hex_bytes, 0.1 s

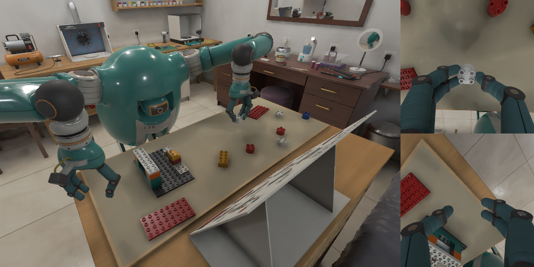R -256 380 325, -5 100 0, -100 -5 3, 46, tips 0 -32 145, 12 31 146, -12 31 146. L 142 398 707, 2 100 1, -81 2 -58, 23, tips 0 21 145, 12 -19 146, -12 -18 146. Base. Camera 1334, -1 56 83, 100 2 0

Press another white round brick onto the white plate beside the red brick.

800800800800800800A168008008008008008008008008008499457D1800800800F078007F17FB80081A7F280081C7F2800800800
